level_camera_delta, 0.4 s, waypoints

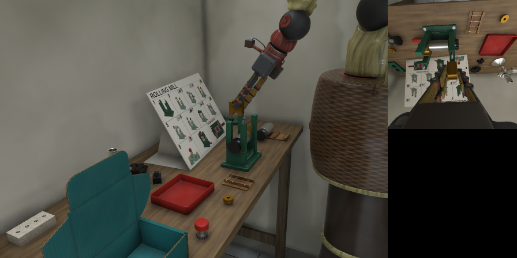R 137 255 971, -49 83 28, -49 0 -87, 27. Camera 490, -2 33 94, 100 5 0

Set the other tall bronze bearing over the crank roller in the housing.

R501553500499499500487
